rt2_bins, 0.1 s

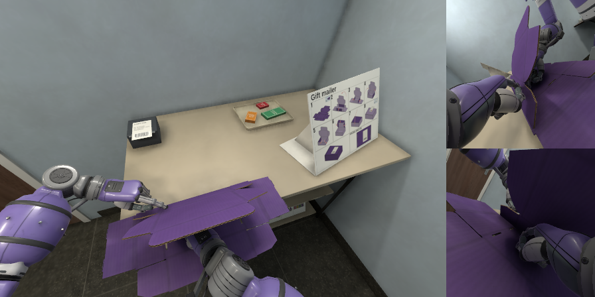R 326 120 805, 30 26 -92, 71 58 40, 0, tips 33 78 94, 29 108 122, 5 41 64, -10 38 59. L 373 259 846, 7 -38 -92, -16 91 -38, 0, tips 33 -78 94, 30 -111 121, 5 -40 64, -10 -38 59. Base. Camera 148 6 1358, 70 6 -71, 9 -100 0

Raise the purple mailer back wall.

0 129 128 128 128 128 128 255 128 128 128 128 128 128 128 128 128 128 128 128 126 127 128 128 128 128 255 128 128 128 128 128 128 128 128 128 128 128 128 128 128 128
